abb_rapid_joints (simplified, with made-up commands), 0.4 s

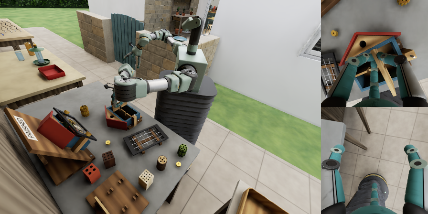R joints 107 63 -100 127 -139 99 -1, 492 -317 198, 46 -10 -88, -73 -60 -31, 142, tips 0 -82 147, 71 41 147, -71 41 147. L joints 96 41 -103 123 -149 118 8, 467 240 113, 25 30 -92, 82 -57 4, 2, tips 0 14 146, 5 -4 145, -5 -4 146. Torso joints 354. Base. Camera 179 963 738, -1 -78 -63, -99 -8 11
T_ROB_R: MoveAbsJ [106.6,62.9,-100.2,126.7,-139.0,98.8,-1.2], v10, fine, tool0;
T_ROB_R: g_MoveTo 142.1;
T_ROB_R: Set_thumb [0.0,-81.9,146.7];
T_ROB_R: Set_index [70.7,40.8,146.7];
T_ROB_R: Set_middle [-70.7,40.8,146.7];
T_ROB_L: MoveAbsJ [95.6,41.2,-102.5,123.1,-148.7,118.3,7.9], v10, fine, tool0;
T_ROB_L: g_MoveTo 2.1;
T_ROB_L: Set_thumb [0.0,14.2,146.1];
T_ROB_L: Set_index [5.1,-3.8,144.8];
T_ROB_L: Set_middle [-5.2,-4.0,145.7];
Set_torso [353.5];
Set_base [0.0,0.0,0.0];

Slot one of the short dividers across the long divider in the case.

T_ROB_R: Set_thumb [0.0,-81.8,146.7];
T_ROB_L: MoveAbsJ [94.8,41.3,-102.8,122.7,-149.2,117.6,8.0], v20, fine, tool0;
T_ROB_L: g_MoveTo 19.7;
T_ROB_L: Set_thumb [0.0,-8.4,132.7];
T_ROB_L: Set_index [-19.5,11.2,123.6];
T_ROB_L: Set_middle [20.4,11.8,123.3];
